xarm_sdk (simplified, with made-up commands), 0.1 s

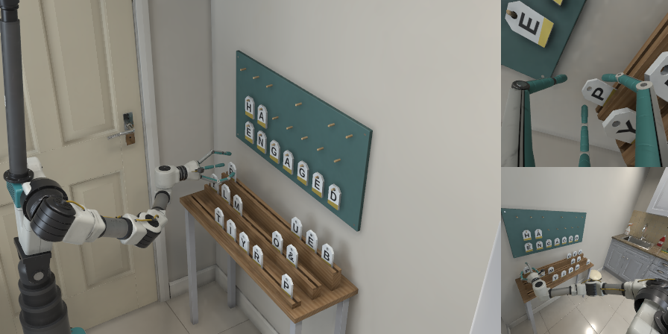R 860 197 159, 99 3 -12, -12 -1 -99, 81, tips 0 -47 200, 41 23 200, -40 24 199. Base. Camera -220 -1792 1536, 44 73 -52, 86 -51 1
arm.set_servo_cartesian([860.2, 197.3, 158.8, -96.9, -0.1, -88.1])
arm.set_gripper_position(393)
arm.move_thumb(0.0, -46.7, 199.7)
arm.move_index(40.8, 23.3, 199.6)
arm.move_middle(-40.4, 23.6, 199.5)
base.move(0.0, 0.0, 0.0)

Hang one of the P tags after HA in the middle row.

arm.set_servo_cartesian([876.7, 197.2, 154.1, -97.5, -0.2, -87.7])
arm.move_thumb(0.0, -46.9, 199.7)
arm.move_index(41.0, 23.3, 199.6)
arm.move_middle(-40.7, 23.7, 199.5)
base.move(-0.1, 0.1, 0.0)
